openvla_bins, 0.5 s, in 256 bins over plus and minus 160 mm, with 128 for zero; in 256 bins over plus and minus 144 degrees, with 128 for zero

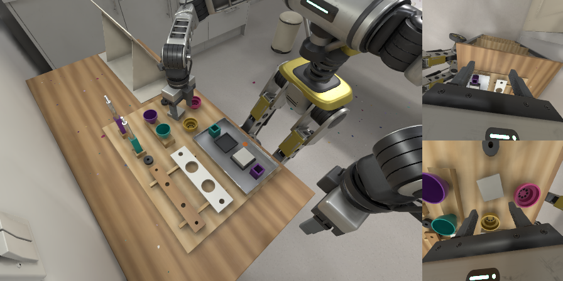R -102 -110 716, -2 56 83, 55 -68 48, 68. L 208 137 383, -3 56 83, -79 50 -36, 76. Base. Camera 1398, 3 -56 -83

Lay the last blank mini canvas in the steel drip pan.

108 121 149 128 126 126 159 128 128 128 128 128 128 176 128 128 128
